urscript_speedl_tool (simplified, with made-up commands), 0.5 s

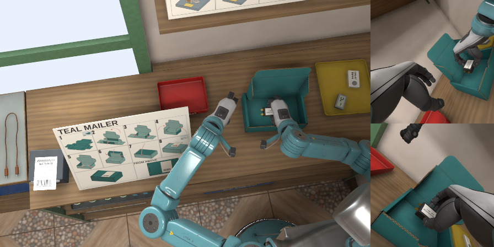R 300 1292 461, -2 95 30, -6 -31 95, 27, tips 15 27 124, 21 69 125, 4 70 125. L 135 1208 433, 15 94 31, -41 34 -85, 47, tips 15 -16 124, 21 -78 125, 4 -78 125. Base. Camera 2196, 0 95 31, 100 0 0

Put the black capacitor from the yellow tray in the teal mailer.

right: speedl(in_tool([0.065, 0.000, 0.125, 0.53, -0.01, 0.00]), a=5)
right: rq_move(224)
right: set_thumb([0.000, 0.000, 0.000])
right: set_index([0.000, 0.000, 0.000])
right: set_middle([0.000, 0.000, 0.000])
left: speedl(in_tool([0.000, 0.000, 0.000, 0.00, 0.00, 0.00]), a=5)
left: rq_move(131)
left: set_thumb([0.000, 0.000, 0.000])
left: set_index([0.000, 0.000, 0.000])
left: set_middle([0.000, 0.000, 0.000])
set_base([0.000, 0.000, 0.000])
